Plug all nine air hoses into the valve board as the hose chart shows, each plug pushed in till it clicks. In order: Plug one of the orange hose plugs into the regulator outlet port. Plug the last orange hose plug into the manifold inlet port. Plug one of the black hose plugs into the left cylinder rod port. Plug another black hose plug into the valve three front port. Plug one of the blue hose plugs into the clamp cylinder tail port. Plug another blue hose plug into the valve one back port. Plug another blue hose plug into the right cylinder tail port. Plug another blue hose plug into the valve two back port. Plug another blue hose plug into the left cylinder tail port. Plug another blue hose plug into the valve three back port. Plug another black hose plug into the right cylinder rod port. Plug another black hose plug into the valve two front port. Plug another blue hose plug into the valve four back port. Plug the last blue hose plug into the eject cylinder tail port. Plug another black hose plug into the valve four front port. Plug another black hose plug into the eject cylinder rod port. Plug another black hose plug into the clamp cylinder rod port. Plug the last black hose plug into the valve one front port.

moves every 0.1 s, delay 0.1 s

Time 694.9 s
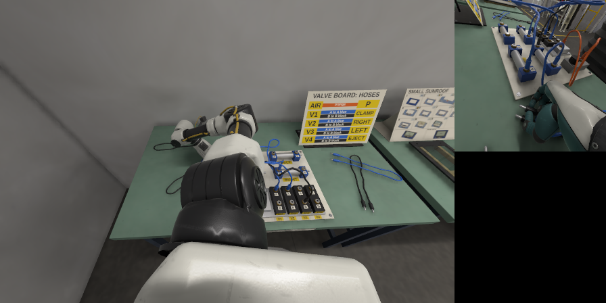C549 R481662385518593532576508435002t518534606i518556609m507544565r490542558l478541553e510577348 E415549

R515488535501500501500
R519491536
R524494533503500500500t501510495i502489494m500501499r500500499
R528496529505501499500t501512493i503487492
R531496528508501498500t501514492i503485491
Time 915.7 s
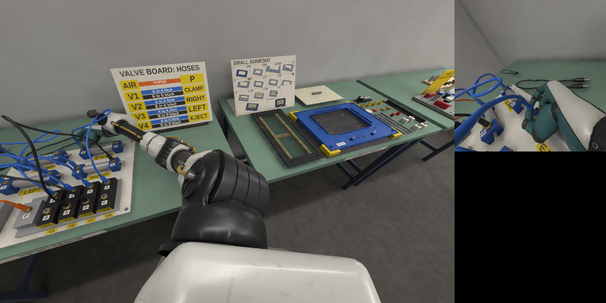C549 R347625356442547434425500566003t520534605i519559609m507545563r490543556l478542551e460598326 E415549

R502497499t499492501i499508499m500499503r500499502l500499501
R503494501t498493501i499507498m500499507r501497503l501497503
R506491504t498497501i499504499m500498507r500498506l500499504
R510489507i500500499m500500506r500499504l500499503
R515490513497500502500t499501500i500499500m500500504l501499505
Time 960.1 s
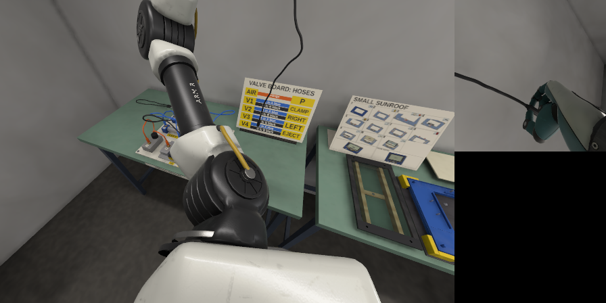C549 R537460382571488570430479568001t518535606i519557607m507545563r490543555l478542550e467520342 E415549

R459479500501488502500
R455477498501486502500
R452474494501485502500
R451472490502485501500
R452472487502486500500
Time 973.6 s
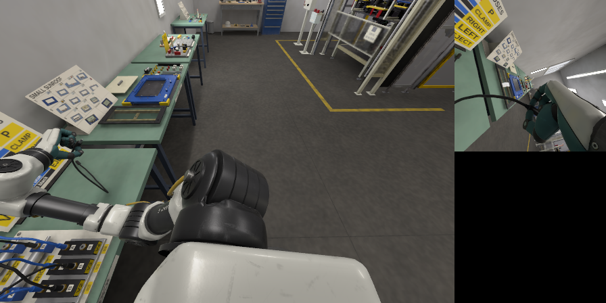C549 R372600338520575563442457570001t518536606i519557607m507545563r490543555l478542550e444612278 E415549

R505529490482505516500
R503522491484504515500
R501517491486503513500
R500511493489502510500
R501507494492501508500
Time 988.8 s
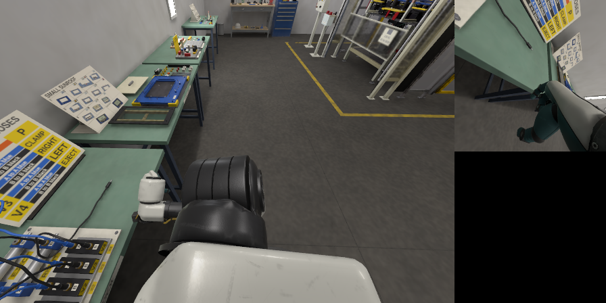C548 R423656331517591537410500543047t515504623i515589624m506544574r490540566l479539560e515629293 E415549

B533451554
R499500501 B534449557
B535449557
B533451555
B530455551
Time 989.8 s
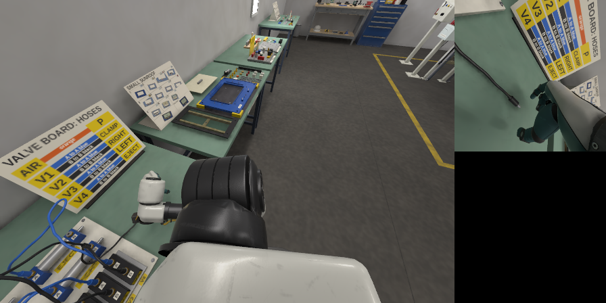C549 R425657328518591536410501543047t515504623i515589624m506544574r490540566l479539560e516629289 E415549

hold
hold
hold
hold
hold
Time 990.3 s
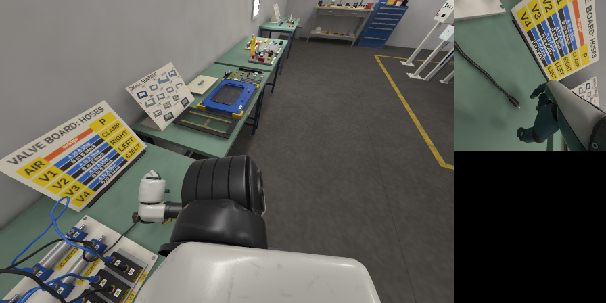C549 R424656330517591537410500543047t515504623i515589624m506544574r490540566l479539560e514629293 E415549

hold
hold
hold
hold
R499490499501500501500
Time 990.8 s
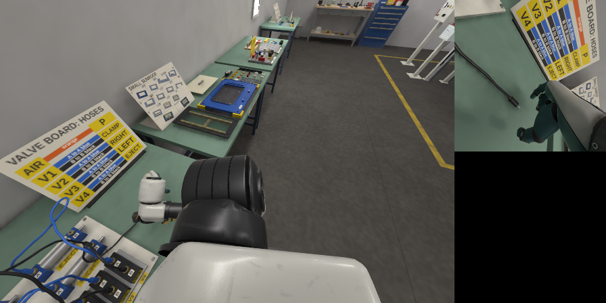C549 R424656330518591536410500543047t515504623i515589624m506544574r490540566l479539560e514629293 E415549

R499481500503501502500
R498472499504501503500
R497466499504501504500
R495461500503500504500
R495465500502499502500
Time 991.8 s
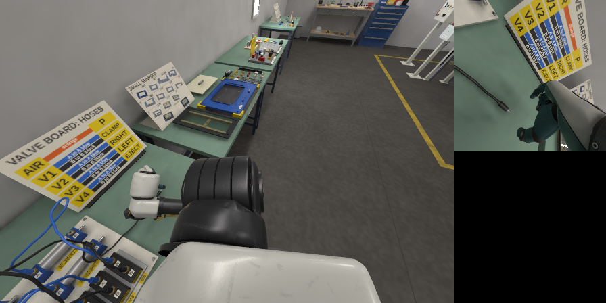C549 R421650330518591538410500543047t515504623i515589624m506544574r490540566l479539560e510629294 E415549

R501518498
R500509498
hold
R499499499
hold
Rt501502498i500497495
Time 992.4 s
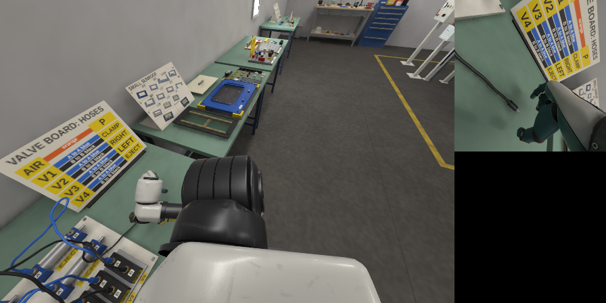C549 R422656330518591537410500543047t515504623i515589624m506544574r490540566l479539560e511630291 E415549

Rt501508491i501489483
Rt501511484i501490485
Rt500510486i501491490
Rt500509492i501490498
Rt501509498i501495500
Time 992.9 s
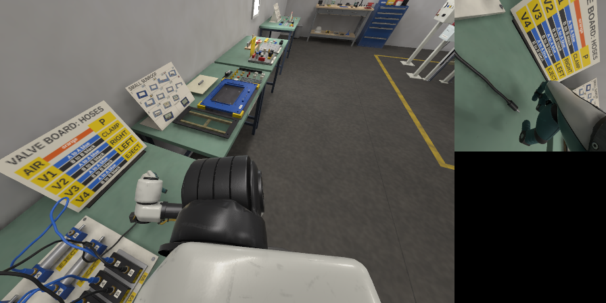C549 R422656330518591537410500543027t516517608i516575608m506544574r490540566l479539560e512630291 E415549

Rt501504499i501495500
Ri500497500
Ri500497500
Rt500503500
Rt500504500
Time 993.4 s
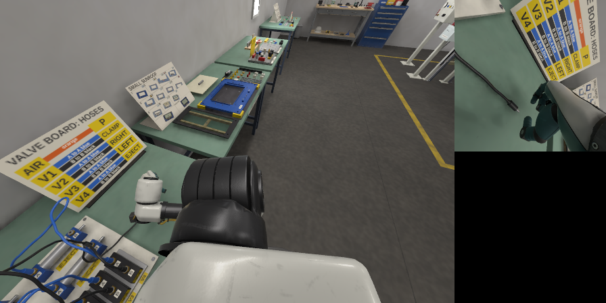C549 R422656330518591537410500543018t517523606i517567608m506544574r490540566l479539560e512630291 E415549

Rt499500500i500499499
Rt500504499i501494498m500500499r500500499l500500499
Rt500502500i500499500m500500501r500500501l500501500
Rt501506498i501495498m500500499r500500499l500500499
Rt500500501i499503501m500500501r500500501l500500501
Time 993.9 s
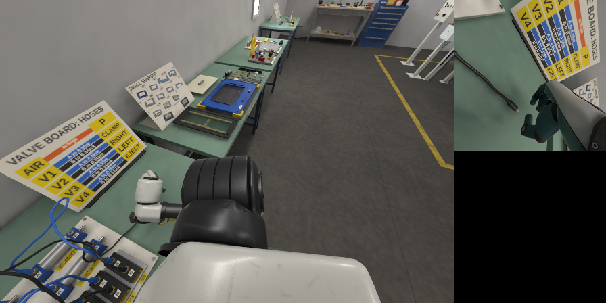C549 R422656330518591537410500543011t517528606i518564607m506543574r490540566l478539559e512630291 E415549

hold
R499500498499499500500
R498507496498498501500i500501500
R496513493497496502500
R495517491495495502500
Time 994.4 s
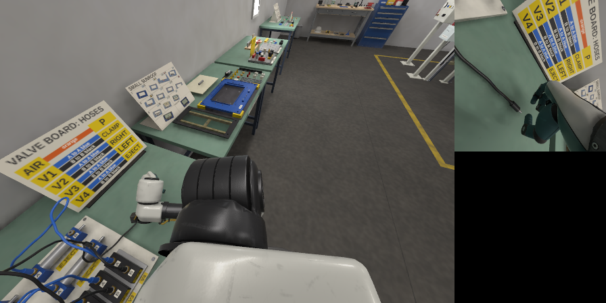C549 R421659329516592536409500541012t517528607i517567608m506543574r490540566l478539560e512630292 E415549

R495517491495496502500
R496515495497497501500
R498511497
R499507499
R500504499
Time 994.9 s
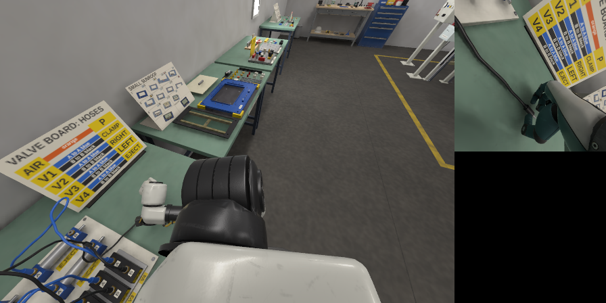C549 R419667326513594531407501536012t517528607i517567608m506543574r490540566l478539560e514630290 E415549

hold
hold
R499499499
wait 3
R499501498t501505500i501495500
R499502498
R500501498i500495500
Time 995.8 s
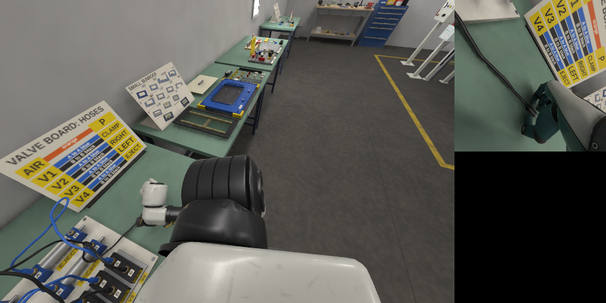C549 R419668326512594531407500536011t517529607i518566608m506543574r490540566l478539560e514630289 E415549

Ri500495500
R500500499i500495500
Rt500502499i501495500
Rt500502498i501497498r500500499l501500499
Rt501511494i502490494m500500497r500500497l501500497
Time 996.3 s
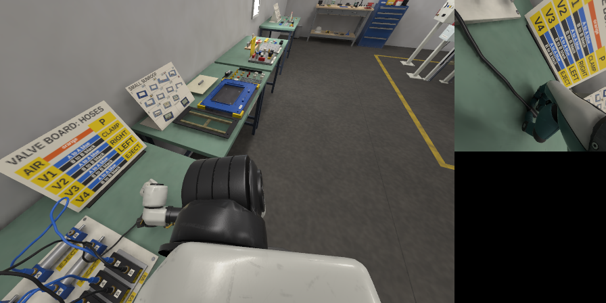C549 R419669326512594531407500536003t518533607i518559608m506543574r490540566l478539560e514630289 E415549

Rt502519489i503483489
Rm500500497r500500497l501500497
R499498499t502515493i503485492m500500497r500500497l501500497
R499491501t501511495i501488494m500500497r500500497
R498482504t502510495i502489494m500500497r500500497l500500498
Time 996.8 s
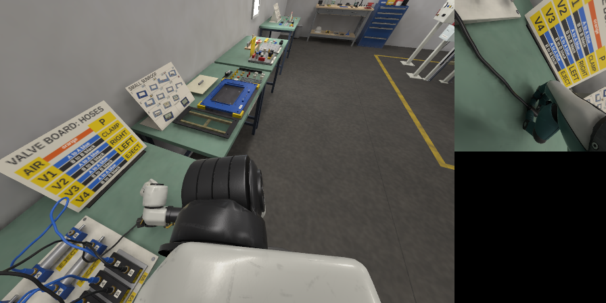C549 R419669326512594531407500536001t518535605i519558607m506544570r490540562l479539556e514630289 E415549

R498473502t501509496i502490495m500500497r500500497l500500498
R495467498499500501500m500500497l500500498
R483465495493498503500m500500497r500501498l500501498
R469467493487495505500
R458469492482494506500t501510495i502489493m500501498r500501499
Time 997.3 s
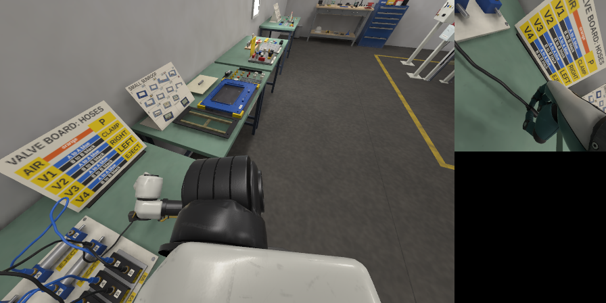C549 R416655326510596527406500535001t517535606i518558608m506544565r491540558l479540553e510629296 E415549

R454472490479494506500m500501498r499501499l500501499
R455473487477493504500t502512494i503487492
R457473483475492503500t502514492i503485490r500501499l500501499
R460476482474493502500t503517491i504483489r500502499
R463481483473494500500t503519489i504482487
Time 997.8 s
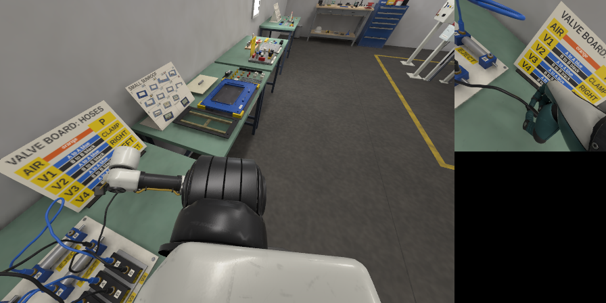C549 R393641318501599490403503522001t518535606i518557608m506545563r490541557l478541551e491622313 E415549

R465487484473495500500t503520488i504480485
R467492484473495500500
R469496482473495500500
R470500479474495501500
R470502476474495502500
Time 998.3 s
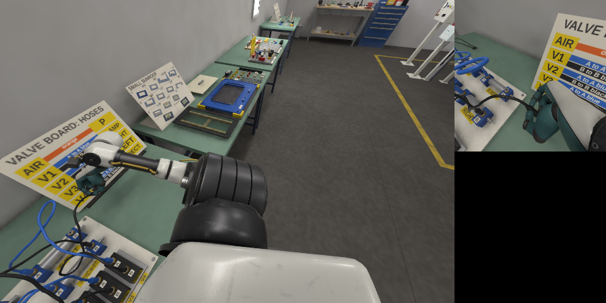C549 R375634308506583444401512508001t518535606i519557608m506545563r490543556l478541551e472614317 E415549

R470501472474494503500
R472497469475494504500
R474495466475494505500
R480497466478495506500
R486504467482496505500
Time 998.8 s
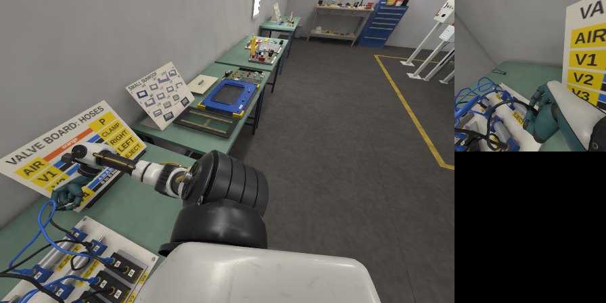C549 R360633292511549413401506491001t517535605i519557608m506545563r490543556l478541551e455609309 E415549

R493515474489498503500
R499523481
R504522488
R505517492502500499500
R503508497t503518490i504481486
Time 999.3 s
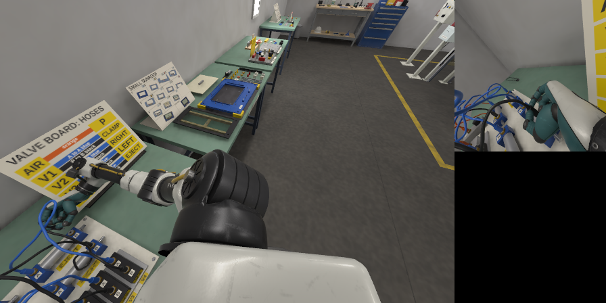C549 R356641280513533406401500486001t517535605i519557608m506545563r490543556l478541551e448607302 E415549

R501502498t503514493i503485489m500501499r500501499l500501499
Rt502509496i502489492m500501498r500501498
Rt502508497i502490493m500501499r500501499
Rt502508497
Rm500500501l500500501
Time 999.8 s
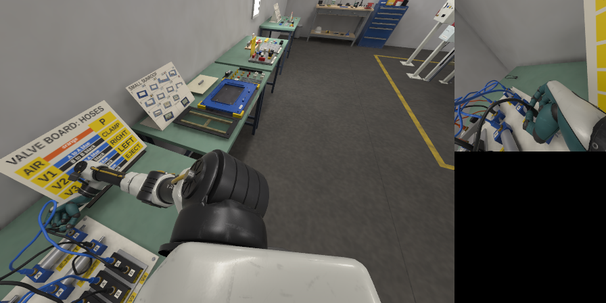C549 R357644279513534407401500486002t518535606i518557608m506546561r490544555l478542550e447608301 E415549

R502498499
R503497498
hold
hold
hold
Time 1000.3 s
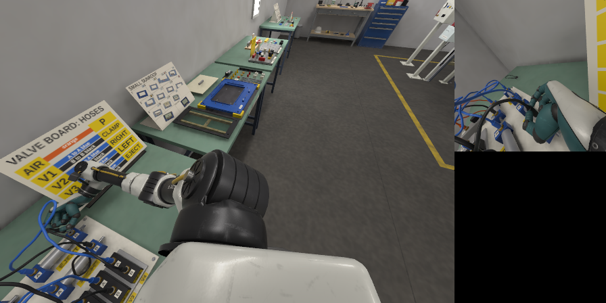C549 R357643279513534407401501486002t518534606i519557607m506546562r490544555l478542551e448608301 E415549

hold
R501499500
R501501501
R501504501
R501505500
R501503499
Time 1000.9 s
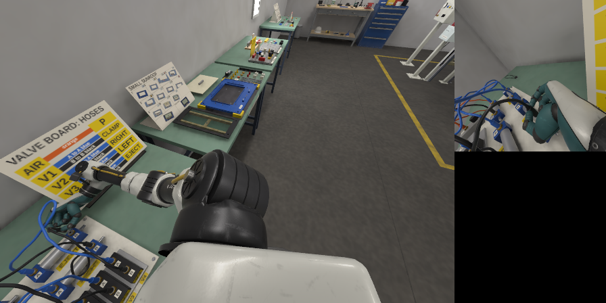C549 R357645280513534407401500486002t518534606i519557607m506546562r490544555l478542551e447607302 E415549

hold
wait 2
R501498498
R501499498
R501500498
R501501499
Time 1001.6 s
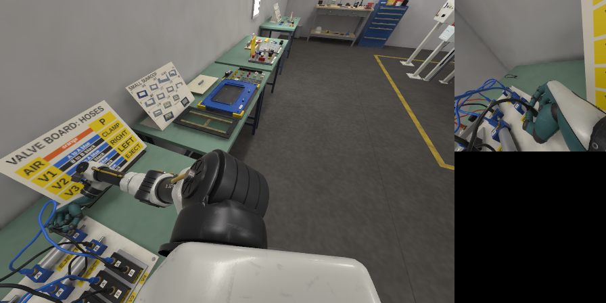C549 R357646280513534407401501486002t518534606i519557607m506546562r490544555l478542551e446607301 E415549

R501501499
R501501499
R501501499
R501501500
R501501501t503510496i502489493r500499501
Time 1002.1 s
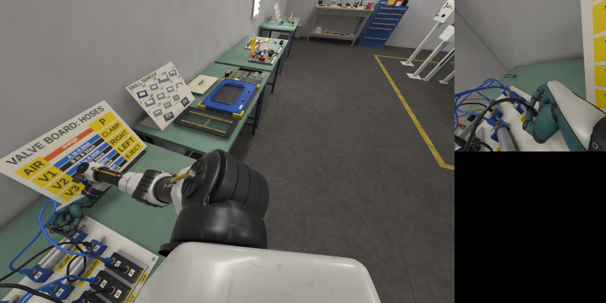C549 R357648280513534407401500486002t518534606i519557607m506546562r490544555l478542551e445605301 E415549

Rt502512495i502487492
R502500501t502515493i501485490
Rt502517492i501483488
Rt503519490i503481486
Rt503520488i504480484
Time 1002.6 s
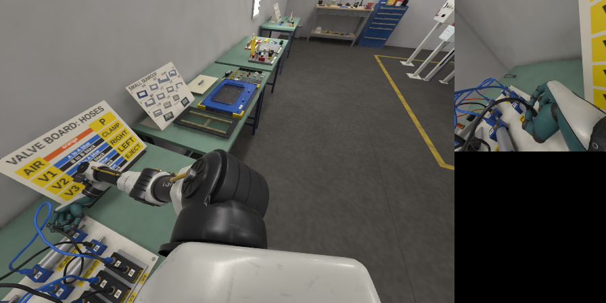C549 R356648280513534407401500486002t519535606i520557608m506546562r490543556l478542551e443604301 E415549

hold
hold
R505503501508500501500
R506505501515500501500
R507507501512501501500
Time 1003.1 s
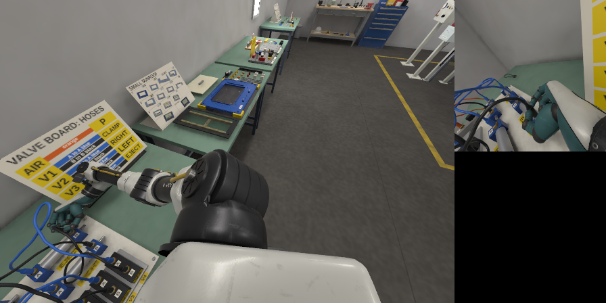C549 R357648280513538408401499486002t519535606i519557608m506546562r490543556l478542551e445606301 E415549

R506509502t502519490
R505510502
R505509502
R506509502
R507509503
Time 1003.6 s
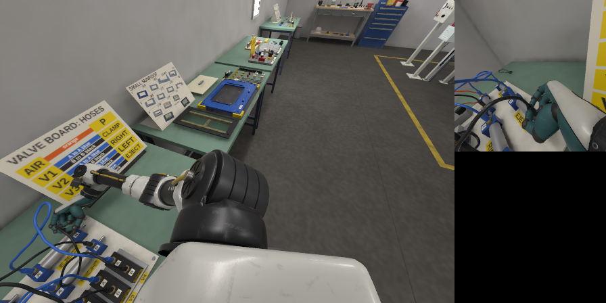C549 R357650281511547412401498487001t520536605i519558608m506546562r490543556l478542551e448609301 E415549

R507509504
R506510504t501519489i505479486
R505510504
hold
R505510502
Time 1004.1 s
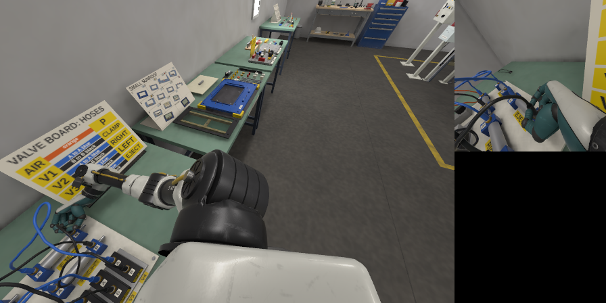C548 R357651281511547412401498487001t520537604i518559609m506546562r490543556l478542551e448609301 E415549

hold
R506511502
R506510501
R506508502
R506508503
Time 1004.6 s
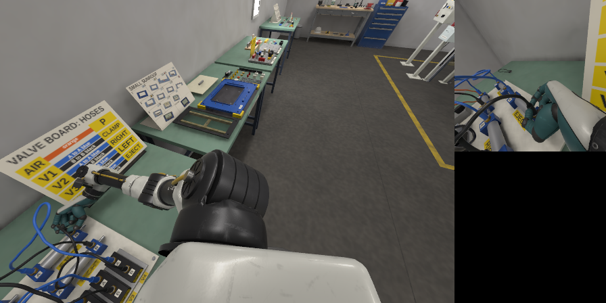C549 R357652281511547412401498487000t521537604i518559609m506546562r490543556l478542551e448609301 E415549

R506506503
R505504503
hold
hold
R503501501t500510495i503488493
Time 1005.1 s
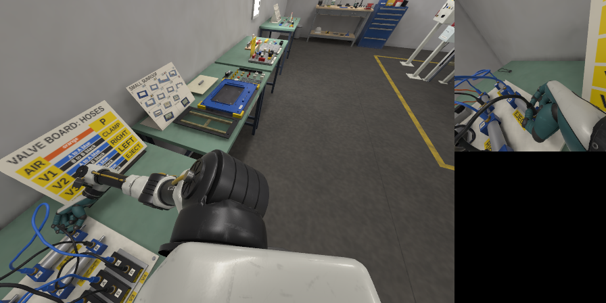C549 R357652281511547412401499487000t521537604i518559609m506546562r490543556l478542551e448609301 E415549

R501499499t500499500i500499500
R501498499t500498500i499502500
Rt500496500i499503499
R501498500t499493501i498507499m500499503r500499502l500499501
R500496502t498493501i499506498m500498507r500500504l501498505
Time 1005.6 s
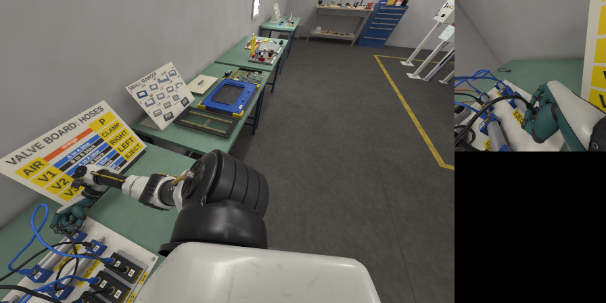C549 R357652280512547413401500487005t521534604i518562609m506546562r490543556l478542551e448609300 E415549

R500492507t498496501i499503499m500498507r500499503l500499503
R499488511t498499501m500499507r500498506l501498505
R498483518i500499500m500500505r500498505l500500503
R498480523r500499505l500500502
R498480523m500500502l500500502
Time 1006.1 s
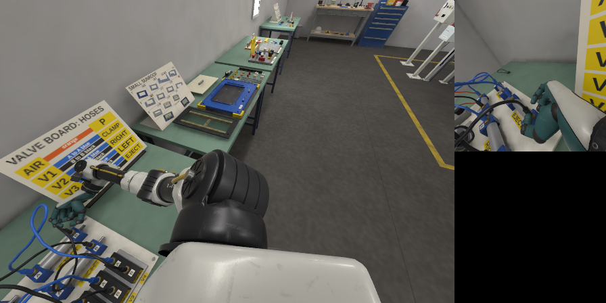C549 R356648286512547413401500487012t518528606i517567608m506543572r490540563l478540557e447606303 E415549

R498484517m500500501
R500490509l501499502
R501495501
hold
hold
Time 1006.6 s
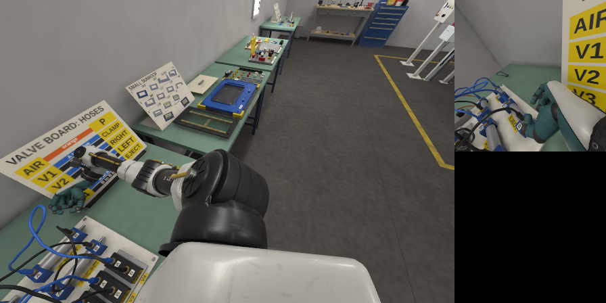C549 R355642294512547413401500487012t518528606i517566608m506543574r490540566l479539559e444601307 E415549

R501490503t499494500i499506500
R500481508499500500500t498485505i498517507
R500470512501498500500t498482513i498521516
R500462513504496500500t498483515
R499452515510495499500t499490510
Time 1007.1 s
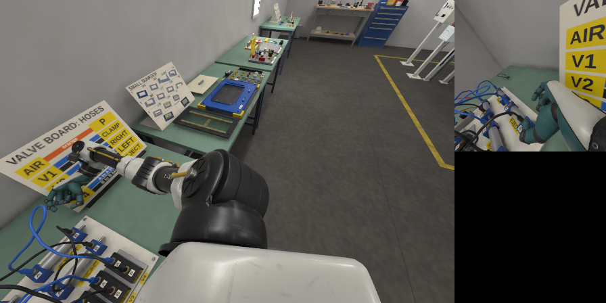C549 R355635297512547413401500486034t516514613i515583618m506543574r490540566l479539560e444599309 E415549

R500447518515495498500
R500442521520496498500
R501441523522497498500
R502442524523501498500
R503442525523504499500
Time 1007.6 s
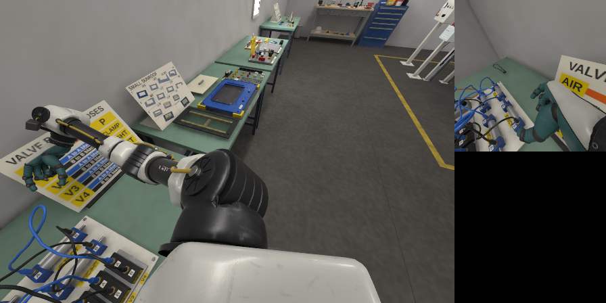C549 R354608309520570431402508480046t515505623i515589624m506543574r490540566l479539560e439589313 E415549

R504442525523507500500
R505442526524510501500
R506447526524513503500
R506451528525515503500
R508464529525517501500
